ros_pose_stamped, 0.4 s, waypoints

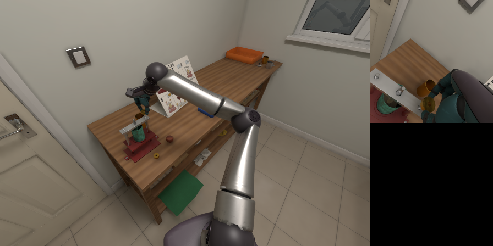R 592 180 224, 0 0 -100, 81 58 0, 13, tips 14 27 124, 15 66 126, 7 45 62, -10 43 56, -22 41 51. Base. Camera 23 132 649, 70 -19 -68, -26 -97 0
pose: {position: {x: 0.5920, y: 0.1798, z: 0.2240}, orientation: {x: -0.457, y: -0.889, z: -0.001, w: 0.001}}
gripper: {position: 0.0131}
thumb: {thumb_x: 0.0144, thumb_y: 0.0271, thumb_z: 0.1239}
index: {index_x: 0.0148, index_y: 0.0657, index_z: 0.1256}
middle: {middle_x: 0.0068, middle_y: 0.0446, middle_z: 0.0625}
ring: {ring_x: -0.0100, ring_y: 0.0432, ring_z: 0.0558}
little: {little_x: -0.0217, little_y: 0.0414, little_z: 0.0512}
base: {forward: 0.0000, left: 0.0000, turn_left: 0.000}

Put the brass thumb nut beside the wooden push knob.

pose: {position: {x: 0.5921, y: 0.1623, z: 0.2277}, orientation: {x: -0.489, y: -0.871, z: -0.028, w: -0.033}}
gripper: {position: 0.0000}
thumb: {thumb_x: 0.0153, thumb_y: 0.0411, thumb_z: 0.1200}
index: {index_x: 0.0171, index_y: 0.0506, index_z: 0.1214}
middle: {middle_x: 0.0068, middle_y: 0.0446, middle_z: 0.0624}
ring: {ring_x: -0.0102, ring_y: 0.0435, ring_z: 0.0556}
little: {little_x: -0.0210, little_y: 0.0405, little_z: 0.0521}
base: {forward: 0.0002, left: 0.0000, turn_left: 0.000}
